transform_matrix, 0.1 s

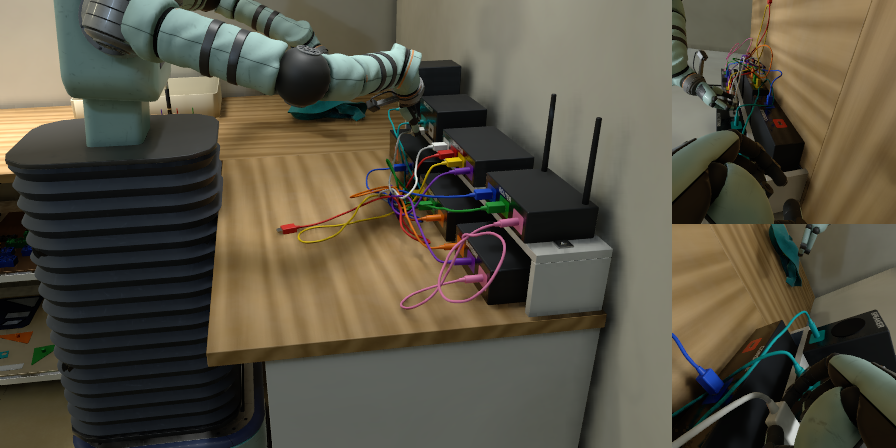R 608 -33 122, 35 -1 -94, 14 99 4, 8, tips 14 24 91, 15 53 93, 5 38 53. L 509 347 118, 61 5 -79, -9 100 0, 8, tips 14 -25 90, 15 -54 92, 6 -37 62. Base. Camera 258 -1318 531, 12 90 -43, 99 -14 -2
right matrix: -0.927 0.144 0.345 0.608 0.150 0.989 -0.009 -0.033 -0.342 0.044 -0.939 0.122; gripper: 0.008; thumb: 0.014 0.024 0.091; index: 0.015 0.053 0.093; middle: 0.005 0.038 0.053
left matrix: -0.787 -0.091 0.610 0.509 -0.073 0.996 0.055 0.347 -0.613 -0.001 -0.790 0.118; gripper: 0.008; thumb: 0.014 -0.025 0.090; index: 0.015 -0.054 0.092; middle: 0.006 -0.037 0.062
base: 0.000 0.000 0.000

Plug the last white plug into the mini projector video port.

right matrix: -0.943 0.110 0.315 0.609 0.112 0.994 -0.012 -0.032 -0.314 0.024 -0.949 0.123; gripper: 0.000; thumb: 0.018 0.049 0.073; index: 0.020 0.029 0.074; middle: 0.005 0.037 0.053
left matrix: -0.787 -0.091 0.610 0.509 -0.072 0.996 0.055 0.347 -0.613 0.000 -0.790 0.118; gripper: 0.007
